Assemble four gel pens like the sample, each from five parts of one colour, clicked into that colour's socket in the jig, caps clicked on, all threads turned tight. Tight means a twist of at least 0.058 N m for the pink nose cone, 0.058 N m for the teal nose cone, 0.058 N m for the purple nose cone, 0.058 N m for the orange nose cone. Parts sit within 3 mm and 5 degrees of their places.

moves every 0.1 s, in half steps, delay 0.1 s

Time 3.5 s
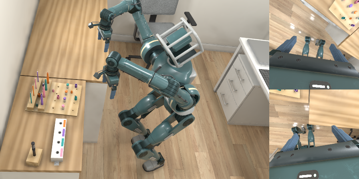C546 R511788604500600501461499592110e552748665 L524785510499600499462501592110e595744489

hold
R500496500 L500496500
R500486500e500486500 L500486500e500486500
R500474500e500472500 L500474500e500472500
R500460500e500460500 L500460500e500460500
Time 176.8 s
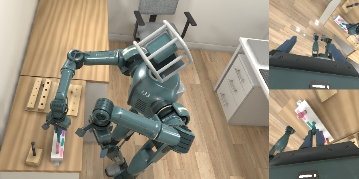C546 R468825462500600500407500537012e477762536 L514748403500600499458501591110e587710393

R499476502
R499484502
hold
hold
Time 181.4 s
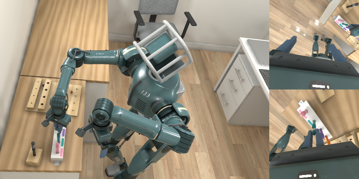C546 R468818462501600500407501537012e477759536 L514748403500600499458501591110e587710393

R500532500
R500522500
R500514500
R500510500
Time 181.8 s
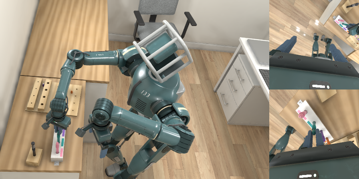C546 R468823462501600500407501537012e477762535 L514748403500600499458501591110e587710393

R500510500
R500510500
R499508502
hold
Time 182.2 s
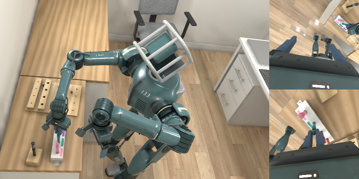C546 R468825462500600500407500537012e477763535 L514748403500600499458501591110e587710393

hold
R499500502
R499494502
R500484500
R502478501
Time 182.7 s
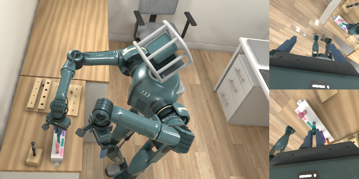C546 R468824462501600500407501537012e477762536 L514748403500600499458501591110e587710393

R502484501
hold
hold
hold
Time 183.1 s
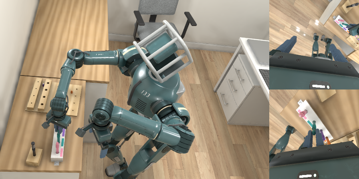C546 R468821462501600500407501537012e477761536 L514748403500600499458501591110e587710393

R498502499
R498504499
R500510500
R500514500
R500514500
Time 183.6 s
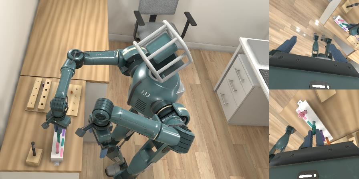C546 R468822462501600500407501537012e477761536 L514748403500600499458501591110e587710393

R500512500
R500510500
R500510500
hold
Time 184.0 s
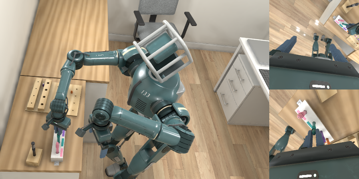C546 R468825462501600500407501537012e477763536 L514748403500600499458501591110e587710393

hold
R500502500
hold
R500502500500508500500
R500502500500548500500e499494498
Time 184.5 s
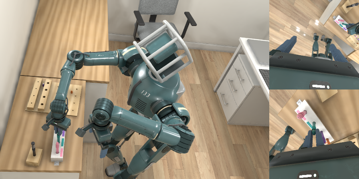C546 R468825462501600500407501537012e477763535 L514748403500600499458501591110e587710393

R500502500500594500500
R500502500500618500500
R500502500500624500500
R501502498500622500500
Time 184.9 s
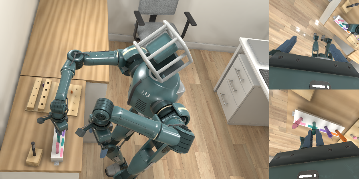C546 R468825462501600500450500586012e477762535 L514748403500600499458501591110e587710393

R501502498500624500500
R501502498500624500500
R501502498500624500500e501494496
R498502499500622500500
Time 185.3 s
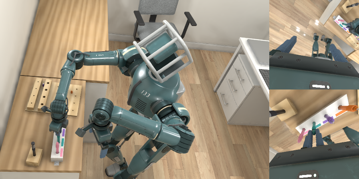C546 R468825462501600500536500593012e477762535 L514748403500600499458501591110e587710393

R498502499500624500500
R498502499500622500500
R498502499500624500500
R498502499500624500500
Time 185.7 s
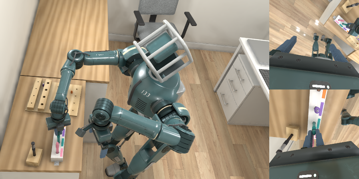C546 R468826461501600500595499531012e477761535 L514748403500600499458501591110e588710393

R498502499499622502500
R498502499499624502500e500492500 Le499500502
R498502499500624500500
R498502499500622500500
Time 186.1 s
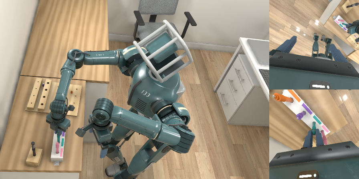C546 R468826461500600500584500445012e477760535 L514748403500600499458501591110e588710393

R500502500500622500500
R500502500499624502500
R500502500499624502500
R500502500500624500500
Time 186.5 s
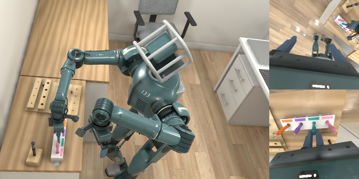C546 R468826462500600500521500402012e477760535 L514748403500600499458501591110e588710393

R499502502500622500500e501490498
R500502500500622500500
R500502500500624500500
R500502500500622500500
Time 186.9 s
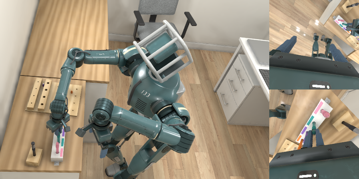C546 R468826462500600500429501430012e478758535 L514748403500600499458501591110e588710393

R500502500500614500500
R500502500499574502500
hold
hold
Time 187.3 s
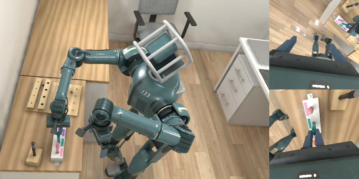C546 R468826462500600500401500488012e478757534 L514748403500600499458501591110e588710393

R498502499500500500500
hold
hold
R500502500500498500510
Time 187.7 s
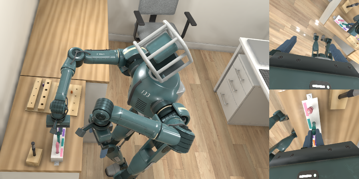C546 R468826462501600500401501489012e478757534 L514748403500600499458501591110e588710393

R500502500500498500509
hold
hold
R500498500500492500500
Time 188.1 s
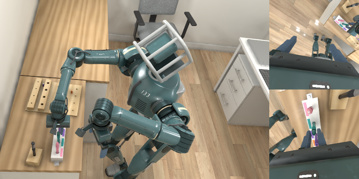C546 R468826462501600501401501488021e478758534 L514748403500600499458501591110e588710393

R501498498498450499500
R501498498498406499500
R501500498500382500500
R501500498500376500500
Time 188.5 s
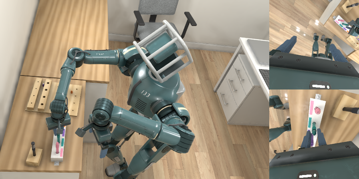C546 R468826462501600500416501446021e478758535 L514748403500600499458501591110e588710393

R501500498500376500500
R500500500500376500500
R499500502500378500500
R500500500500376500500
